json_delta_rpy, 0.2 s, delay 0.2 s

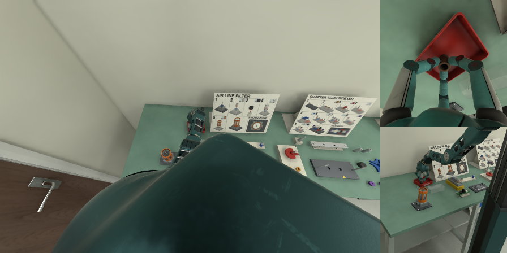R 331 -463 887, 0 0 -100, -81 58 0, 20, tips 0 -17 152, 17 10 152, -16 9 152. Base. Camera 69 -54 1718, 29 -40 -87, -81 -59 0

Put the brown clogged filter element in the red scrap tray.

{"arm": {"position": {"x": 0.3, "y": -0.1, "z": 0.3}, "rotation": {"roll": 0.0, "pitch": 0.0, "yaw": 0.3}, "grip": 0.15, "thumb": {"thumb_x": 0.0, "thumb_y": -3.1, "thumb_z": 1.1}, "index": {"index_x": 4.1, "index_y": 2.0, "index_z": 1.1}, "middle": {"middle_x": -4.3, "middle_y": 3.2, "middle_z": 1.2}}}
